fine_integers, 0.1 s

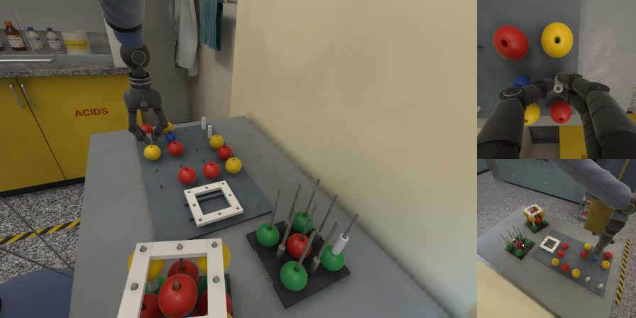R 612 158 54, 1 1 -100, -100 4 -1, 3, tips 0 -15 176, 15 10 178, -15 11 178. Base. Camera 628 -567 471, 34 74 -59, 93 -35 9
61191,15837,5410,-21752,22562,0,263,0,-1492,17646,1517,977,17806,-1517,1065,17831,0,0,0

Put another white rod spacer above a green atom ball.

61225,15786,6394,-21752,22564,-1,0,0,-892,17446,1517,741,17672,-1517,714,17683,0,4,-1
